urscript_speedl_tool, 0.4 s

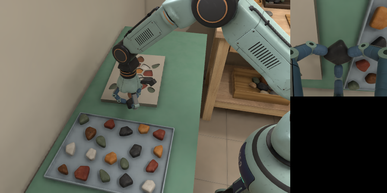R -68 701 697, 0 100 -1, -58 0 -82, 39, tips 0 -31 134, 23 13 132, -22 12 132. Base. Camera 765, -1 69 72, 100 1 0

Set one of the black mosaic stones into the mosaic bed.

speedl(in_tool([-0.096, -0.265, 0.004, 0.00, -0.01, 1.22]), a=5)
rq_move(211)
set_thumb([0.000, 0.000, 0.000])
set_index([-0.003, 0.000, -0.001])
set_middle([0.000, 0.000, 0.000])
set_base([0.000, 0.000, 0.000])
